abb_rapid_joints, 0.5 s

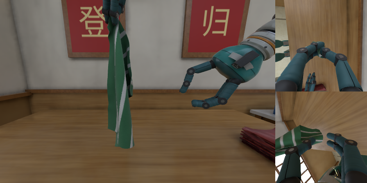R joints 52 71 -32 116 -82 61 -11, 457 -152 1048, 29 65 -71, -36 -61 -71, 30, tips 0 -24 146, 12 23 147, -12 23 146. L joints 137 35 -97 71 -69 104 54, 482 68 1254, 25 36 -90, 97 -10 23, 0, tips 0 -1 142, 12 1 146, -12 -9 144. Torso joints 488. Base. Head 0 10. Camera 201 0 1103, 99 0 -17, 0 -100 0
T_ROB_R: MoveAbsJ [51.8,71.0,-31.9,116.2,-82.1,60.6,-11.1], vmax, fine, tool0;
T_ROB_R: g_MoveTo 29.6;
T_ROB_R: Set_thumb [0.0,-23.8,145.5];
T_ROB_R: Set_index [11.5,22.9,146.7];
T_ROB_R: Set_middle [-11.5,22.9,146.3];
T_ROB_L: MoveAbsJ [137.5,34.8,-97.0,71.3,-69.0,103.7,53.8], vmax, fine, tool0;
T_ROB_L: g_MoveTo 0.0;
T_ROB_L: Set_thumb [0.0,-1.2,142.4];
T_ROB_L: Set_index [11.5,0.7,145.8];
T_ROB_L: Set_middle [-11.5,-9.1,143.8];
Set_torso [488.1];
Set_base [0.0,0.0,0.0];
Set_head [-0.1,9.9];

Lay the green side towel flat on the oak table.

T_ROB_R: MoveAbsJ [51.8,70.4,-32.6,122.8,-93.5,56.2,-19.1], vmax, fine, tool0;
T_ROB_R: g_MoveTo 30.2;
T_ROB_R: Set_thumb [0.0,-24.1,145.6];
T_ROB_R: Set_index [11.5,22.6,146.6];
T_ROB_R: Set_middle [-11.5,23.3,146.4];
T_ROB_L: MoveAbsJ [137.5,34.8,-97.0,71.4,-69.0,103.7,53.9], vmax, fine, tool0;
T_ROB_L: g_MoveTo 0.5;
T_ROB_L: Set_thumb [0.0,-21.0,128.8];
T_ROB_L: Set_index [11.5,20.9,134.0];
T_ROB_L: Set_middle [-11.5,3.7,137.5];
Set_base [0.0,0.1,0.0];
Set_head [0.1,10.0];
